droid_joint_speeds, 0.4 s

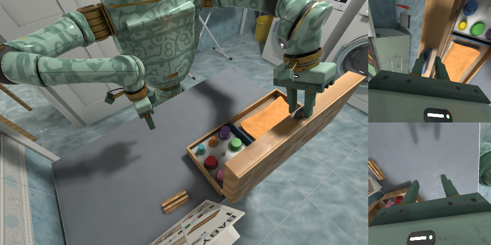R joints 113 51 -109 127 -121 91 -41, 416 -201 939, 9 1 -100, -100 0 -9, 56. L joints 104 21 -81 67 101 -105 -4, 686 159 1060, 43 7 -90, -89 -13 -43, 28. Torso joints 285. Base. Camera 820 -211 1422, -56 20 -81, 44 89 -8

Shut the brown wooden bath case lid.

[0.00, 0.00, 0.00, 0.00, 0.00, 0.00, 0.00, 0.49, 0.02, 0.15, -0.04, 0.38, 0.08, -0.09, 0.27, 0.84, 0.000, 0.000, 0.000, 0.000]
